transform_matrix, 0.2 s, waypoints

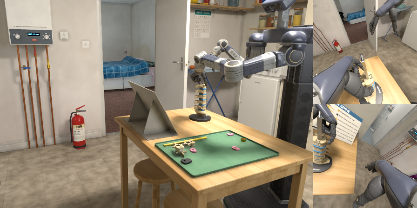R 352 -422 1038, 0 0 -100, 100 0 0, 96, tips 15 -12 123, 21 106 124, 4 106 125, -13 107 122, -28 104 102. L 429 -198 988, -41 -18 -89, -41 91 0, 36, tips 16 -12 124, 15 -82 125, 6 -44 73, -10 -40 63, -22 -40 56. Base. Camera 822 1497 1275, -5 -97 -25, -100 5 1
right matrix: 0.000 1.000 -0.002 0.352 1.000 0.000 0.001 -0.422 0.001 -0.003 -1.000 1.038; gripper: 0.096; thumb: 0.015 -0.012 0.123; index: 0.021 0.106 0.124; middle: 0.004 0.106 0.125; ring: -0.013 0.107 0.122; little: -0.028 0.104 0.102
left matrix: -0.812 -0.412 -0.412 0.429 -0.370 0.911 -0.183 -0.198 0.451 0.004 -0.892 0.988; gripper: 0.036; thumb: 0.016 -0.012 0.124; index: 0.015 -0.082 0.125; middle: 0.006 -0.044 0.073; ring: -0.010 -0.040 0.063; little: -0.022 -0.040 0.056
base: 0.000 0.000 0.000

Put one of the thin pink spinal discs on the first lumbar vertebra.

right matrix: 0.000 1.000 -0.001 0.352 1.000 0.000 0.000 -0.422 0.000 -0.001 -1.000 1.038
left matrix: -0.809 -0.414 -0.417 0.429 -0.371 0.910 -0.183 -0.198 0.456 0.007 -0.890 0.988; gripper: 0.052; thumb: 0.015 0.003 0.125; index: 0.015 -0.097 0.126; ring: -0.010 -0.039 0.064; little: -0.022 -0.040 0.058
base: 0.000 0.000 -0.001
